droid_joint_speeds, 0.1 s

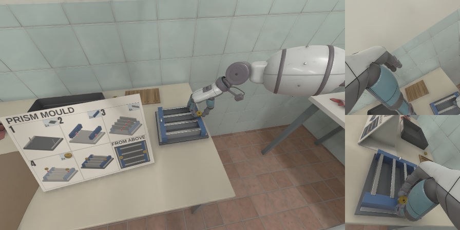R joints 123 66 -116 114 106 -39 -33, 615 -233 78, -1 0 -100, 36 93 0, 19, tips 22 36 153, 29 75 154, 6 75 154. L joints 130 16 -59 96 69 -115 69, 664 -72 589, 0 0 -100, -100 0 0, 119, tips 22 14 152, 30 -130 154, 6 -130 154. Torso joints 461. Base. Head -11 49. Camera 202 -16 576, 65 -13 -75, -20 -98 0

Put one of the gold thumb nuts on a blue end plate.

[0.10, 0.07, -0.15, 0.29, -1.33, 0.16, 1.99, 0.97, 0.000, 0.000, 0.000, 0.000, 0.000, 0.000, 0.000, 0.000, 0.000, 0.00, 0.00, 0.00, 0.00, 0.00, 0.00, 0.00, 0.00, 0.000, 0.000, 0.000, 0.000, 0.000, 0.000, 0.000, 0.000, 0.000, 0.000, 0.000, 0.000, 0.00, 0.00, 0.00]
